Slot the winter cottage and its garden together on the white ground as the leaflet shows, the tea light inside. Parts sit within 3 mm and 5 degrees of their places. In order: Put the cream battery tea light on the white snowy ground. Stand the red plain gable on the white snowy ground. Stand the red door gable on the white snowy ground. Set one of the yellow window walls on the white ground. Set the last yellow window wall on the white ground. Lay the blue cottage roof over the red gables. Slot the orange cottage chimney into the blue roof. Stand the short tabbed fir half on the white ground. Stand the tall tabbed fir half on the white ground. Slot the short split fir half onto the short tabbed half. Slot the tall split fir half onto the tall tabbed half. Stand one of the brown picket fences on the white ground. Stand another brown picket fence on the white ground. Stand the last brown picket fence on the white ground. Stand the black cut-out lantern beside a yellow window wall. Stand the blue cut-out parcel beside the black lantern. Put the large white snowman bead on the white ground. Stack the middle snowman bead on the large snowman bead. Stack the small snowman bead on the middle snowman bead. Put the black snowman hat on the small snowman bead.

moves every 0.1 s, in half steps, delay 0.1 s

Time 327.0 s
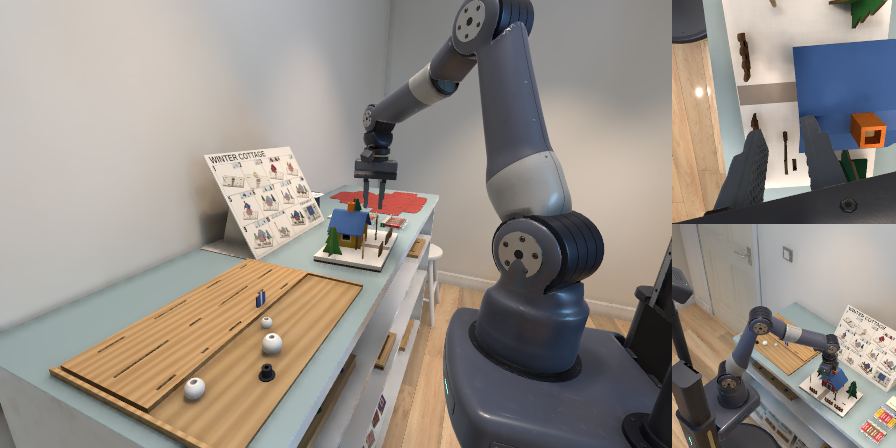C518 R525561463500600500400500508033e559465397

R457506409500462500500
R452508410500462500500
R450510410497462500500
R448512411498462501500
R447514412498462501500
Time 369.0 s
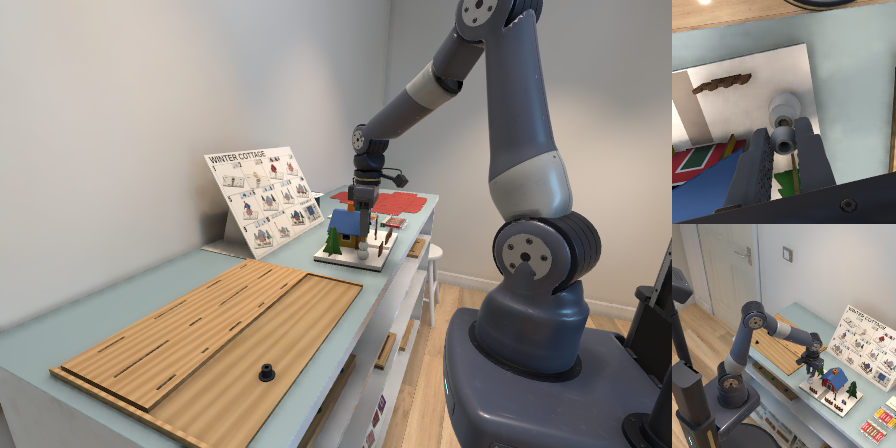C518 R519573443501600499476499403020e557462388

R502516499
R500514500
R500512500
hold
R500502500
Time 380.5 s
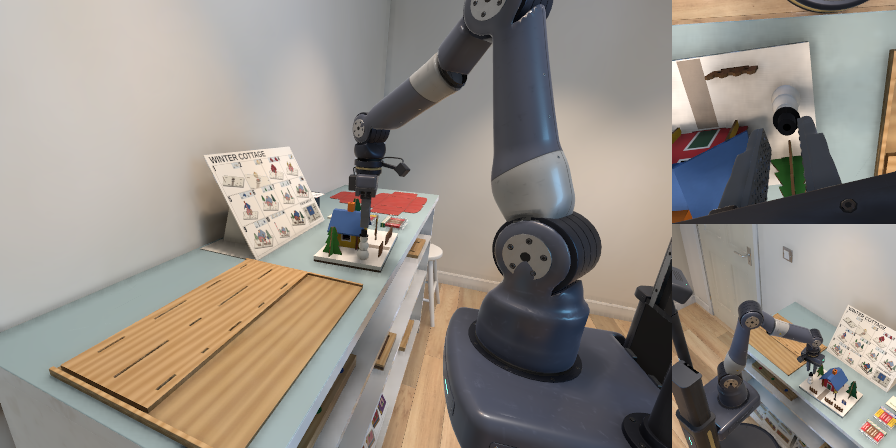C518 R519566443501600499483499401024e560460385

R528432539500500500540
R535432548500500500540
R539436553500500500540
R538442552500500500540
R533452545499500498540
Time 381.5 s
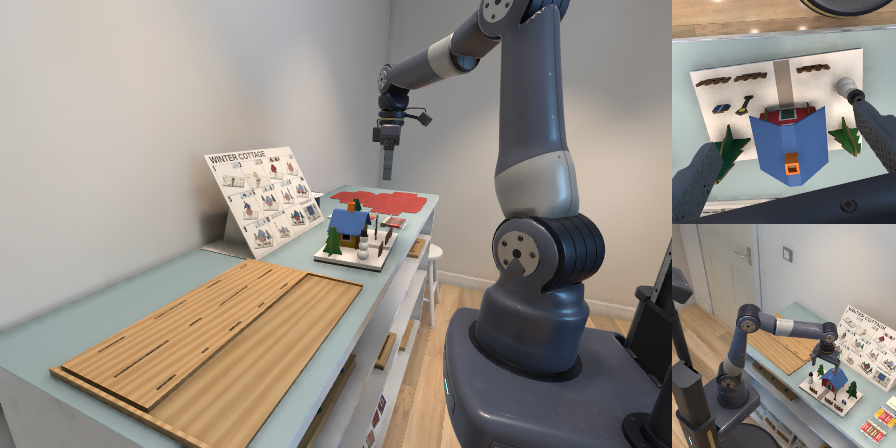C518 R534538463500600499483499401107e566460387

hold
hold
hold
hold
hold
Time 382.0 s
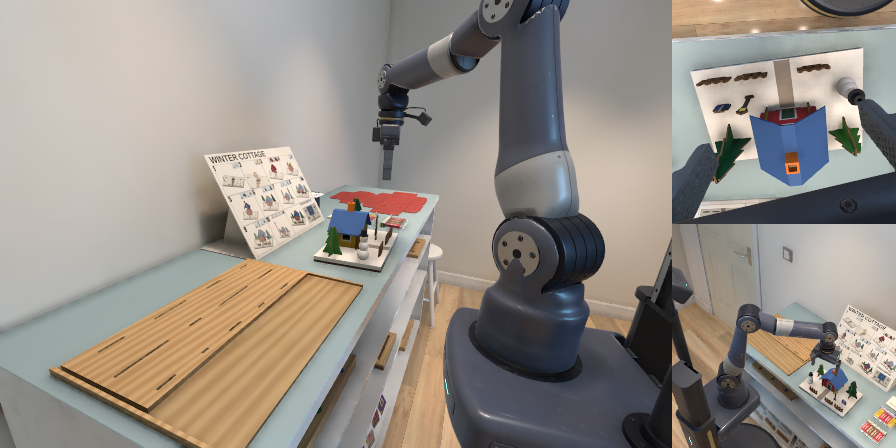C518 R534538463501600499483500401110e566460388

hold
hold
hold
hold
hold
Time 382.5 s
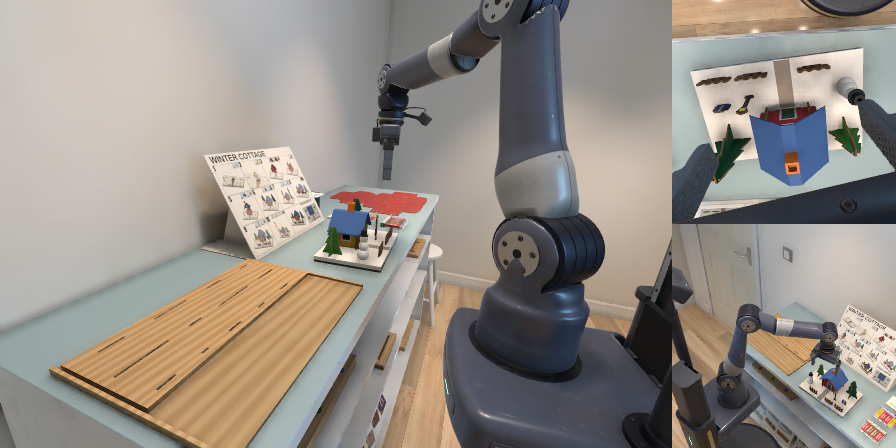C518 R534538463501600499483500401110e566460388

done
